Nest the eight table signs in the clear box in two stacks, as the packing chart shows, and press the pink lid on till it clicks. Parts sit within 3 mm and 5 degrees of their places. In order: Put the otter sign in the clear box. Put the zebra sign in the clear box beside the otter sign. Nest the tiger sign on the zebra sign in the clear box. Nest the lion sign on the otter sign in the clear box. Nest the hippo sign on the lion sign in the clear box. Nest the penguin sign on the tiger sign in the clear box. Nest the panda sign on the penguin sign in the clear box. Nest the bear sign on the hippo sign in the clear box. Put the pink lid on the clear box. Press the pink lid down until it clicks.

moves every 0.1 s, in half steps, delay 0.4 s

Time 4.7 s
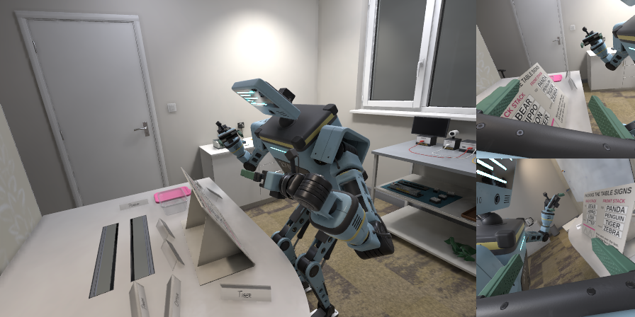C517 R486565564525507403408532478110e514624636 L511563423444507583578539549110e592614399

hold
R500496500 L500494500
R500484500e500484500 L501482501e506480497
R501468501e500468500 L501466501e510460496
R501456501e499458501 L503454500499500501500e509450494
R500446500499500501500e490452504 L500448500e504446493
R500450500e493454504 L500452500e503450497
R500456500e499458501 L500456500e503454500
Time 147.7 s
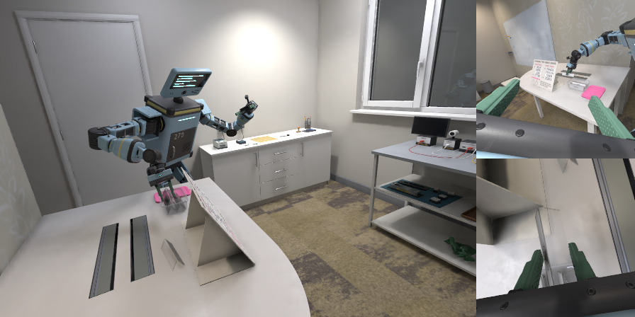C517 R409615496530589466410515458042e322543535 L504536676463506407415539536110e476583760

R503500514500506500500 B492485511
R503502511 B492484511
R503500511500504500500 B492484511
R501500513500504500500 B492485511
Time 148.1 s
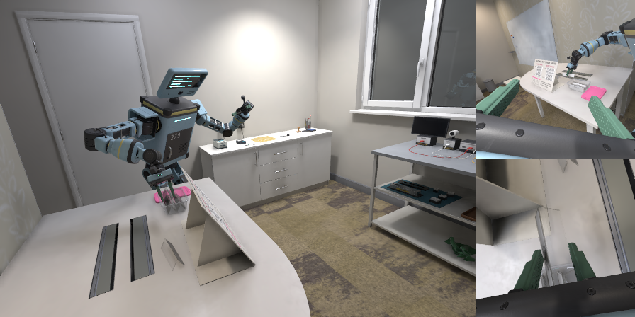C517 R409615496530589466410515458042e320543529 L499536676466506406414539534110e467583759

R503500514500504500500 B492485511
R503500514500504500500 B492485511
R501500513500504500500 B492484511
R501500513500504500500 B492484511
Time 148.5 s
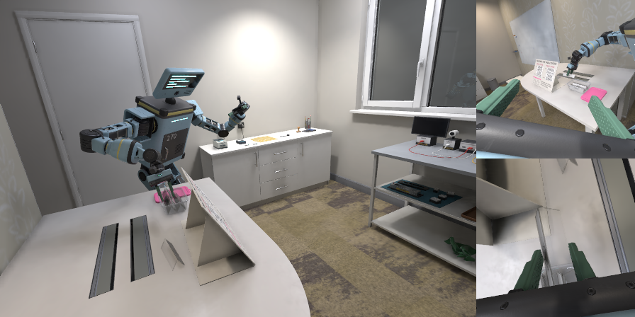C517 R409615496530589466410515458042e319543523 L492536676470506405413539530110e458583758

R501500513500506500500 B492485511
R501500513 B492485511
R503498514500504500500 B492485510
R501500513500504500500 B493485510
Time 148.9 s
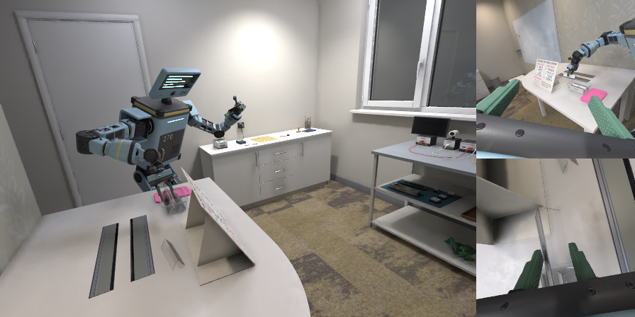C517 R409615496531589466410515458042e319544517 L485536676473506404412539527110e449583756

R503500511500504500500 B493485511
R504500513500504500500 B492485511
R503500514500504500500 B492485510
R501500513500504500500 B492485510
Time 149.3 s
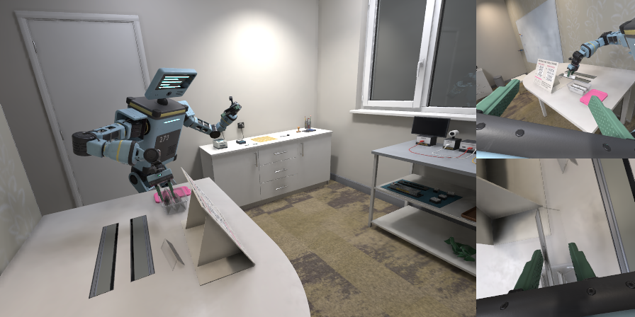C517 R409615496531589466410515458042e318544511 L479536675476506403411539524110e439583755

R503500511500504500500e511498497 B493486510
R503500511501504501500e509494497 B493486510
R503498511500504500500 B493486510
R500500511500504500500 B493486510
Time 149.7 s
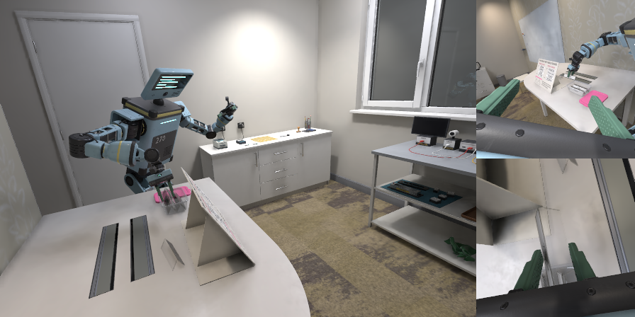C517 R409615496531589466410515458042e319545505 L472536675479506402411539522110e431583753

R500500511500504500500 B493487510
R503500511500504500500 B493487509
R503500511500504500500 B493487509
R501500510500504500500 B493487509
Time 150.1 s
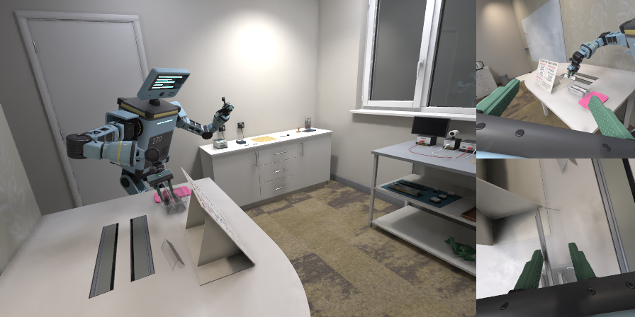C517 R409615496531589466410515458042e320544499 L467536674482506402410539519110e422583750

R501500510 B494488509
R501500510500504500500 B494488508
R503500511 B494488508
R501500510500502500500 B494489508
